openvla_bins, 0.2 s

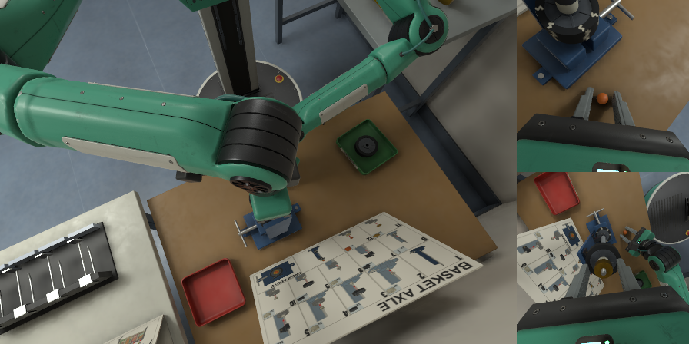R 14 37 466, 6 30 95, -22 -93 30, 47. L 31 37 820, -21 71 67, -87 -45 20, 33. Base. Camera 812, -7 -29 -95

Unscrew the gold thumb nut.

128 128 128 128 128 128 44 128 128 128 128 128 128 76 128 128 128
